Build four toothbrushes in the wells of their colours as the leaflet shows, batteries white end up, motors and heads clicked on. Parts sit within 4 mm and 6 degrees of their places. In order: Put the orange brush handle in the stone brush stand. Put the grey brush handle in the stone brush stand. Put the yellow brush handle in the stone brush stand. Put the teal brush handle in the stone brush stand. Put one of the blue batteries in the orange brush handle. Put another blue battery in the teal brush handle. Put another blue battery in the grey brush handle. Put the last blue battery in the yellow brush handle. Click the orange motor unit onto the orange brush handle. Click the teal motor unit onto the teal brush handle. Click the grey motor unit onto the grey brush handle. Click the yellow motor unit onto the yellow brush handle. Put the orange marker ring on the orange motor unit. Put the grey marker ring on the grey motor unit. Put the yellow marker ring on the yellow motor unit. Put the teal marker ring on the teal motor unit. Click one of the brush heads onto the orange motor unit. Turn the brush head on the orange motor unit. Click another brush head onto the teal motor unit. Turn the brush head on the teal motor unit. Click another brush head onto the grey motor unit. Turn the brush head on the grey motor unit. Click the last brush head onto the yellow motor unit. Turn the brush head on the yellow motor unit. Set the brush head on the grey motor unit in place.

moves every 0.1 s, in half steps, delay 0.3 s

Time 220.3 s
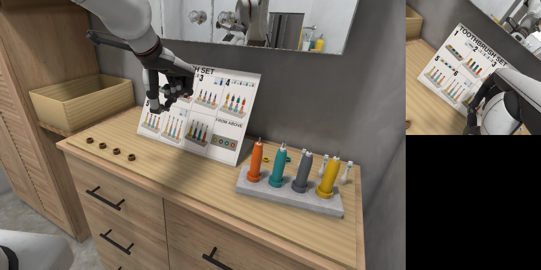C529 R479565404501600505541495591005t524546655i525582657m509562597r486558586l469557578e408463295

R605496459500494498500
R607496457
R605496457498498499500
R603496460498498499500
R603496460500496498500
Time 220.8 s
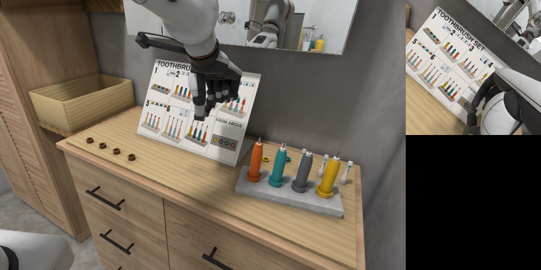C529 R508564392501600505536495593005t524546655i525583657m509562597r486558586l469557578e418464303

R603496460
R603498460
R605500459500500498500
R605502457500498498500
R601504458
